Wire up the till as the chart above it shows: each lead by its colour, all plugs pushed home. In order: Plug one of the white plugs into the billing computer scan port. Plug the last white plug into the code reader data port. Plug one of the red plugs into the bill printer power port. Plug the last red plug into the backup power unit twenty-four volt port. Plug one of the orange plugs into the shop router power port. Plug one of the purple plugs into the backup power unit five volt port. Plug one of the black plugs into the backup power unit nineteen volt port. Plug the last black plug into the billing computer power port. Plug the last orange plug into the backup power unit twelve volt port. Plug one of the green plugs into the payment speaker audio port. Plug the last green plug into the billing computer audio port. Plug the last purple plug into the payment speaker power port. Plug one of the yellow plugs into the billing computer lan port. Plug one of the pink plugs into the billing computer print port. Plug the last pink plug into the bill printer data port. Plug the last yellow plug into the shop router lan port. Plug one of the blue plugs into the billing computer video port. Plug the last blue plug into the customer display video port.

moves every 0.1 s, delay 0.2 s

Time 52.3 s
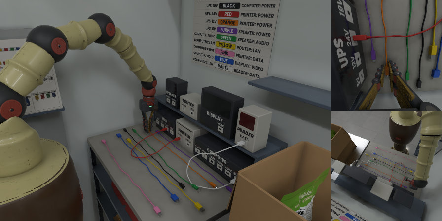C522 R476655559496600506415499448011e439515488

R502466488500513500500
R502461479499521500500
R503461472500526500500
R505464469500529500500
R509467468499529500500
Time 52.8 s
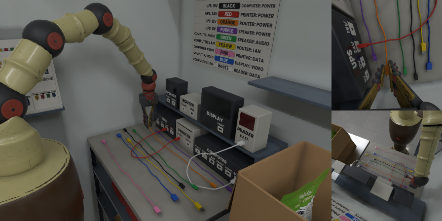C522 R477644555498600507407500464011e437504482

R513469468498529501500
R517471468499530501500
R521471469499530500500
R524472470499529500500
R526472472499529500500
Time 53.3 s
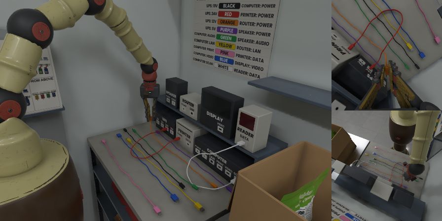C522 R484626537502600508403500522011e435486467

R528474475499529500500
R530475478499529500500
R532480485499527500500
R532484493500523500500
R529492499500517500500
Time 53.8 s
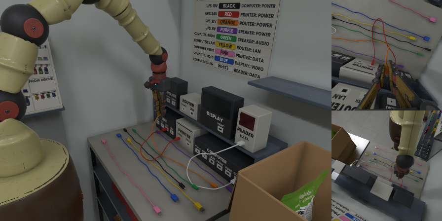C522 R498613524505600505427500569011e439481458

R526496503500512499500
R518498503500506499500
R511498503
R506497502
R505497501
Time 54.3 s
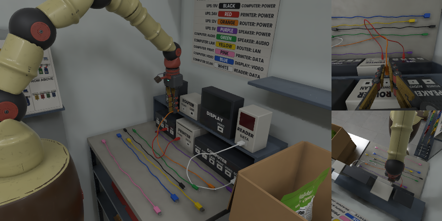C522 R512610525505600504446500584011e445485460

R503498500
R502499500
hold
hold
hold
